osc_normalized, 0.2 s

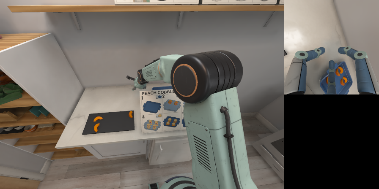R 657 184 170, 59 17 -79, 57 -78 27, 41, tips 0 -28 146, 25 14 146, -25 14 146. Base. Camera 52 202 656, 72 -7 -69, -9 -100 0

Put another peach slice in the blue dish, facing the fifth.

[-0.063, 0.332, 0.051, 0.084, -0.072, 0.069, 0.42, 0.000, 0.000, 0.000, 0.000, 0.000, 0.000, 0.000, 0.000, 0.000, 0.000, 0.000, 0.000]
